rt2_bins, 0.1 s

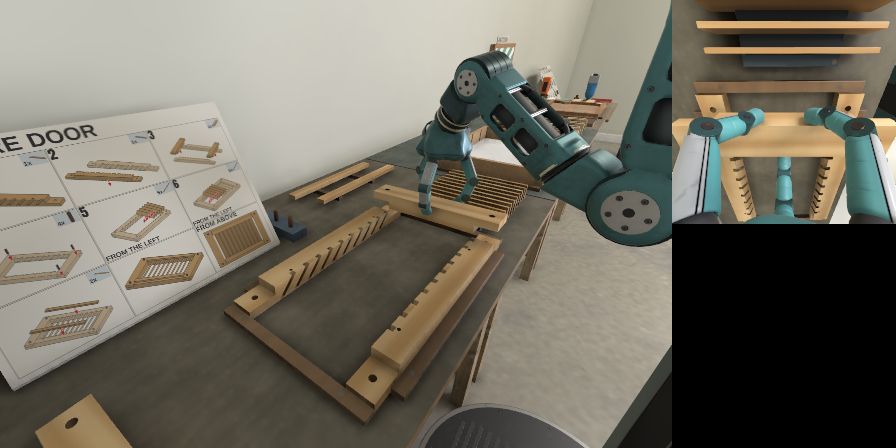R 343 -90 75, -2 1 -100, -84 55 2, 60, tips 0 -35 152, 31 18 152, -37 22 153. Base. Camera 134 512 357, 54 -69 -48, -80 -61 -2

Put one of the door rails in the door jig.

0 128 125 126 128 128 128 178 128 128 128 128 128 128 128 128 128 128 128 128
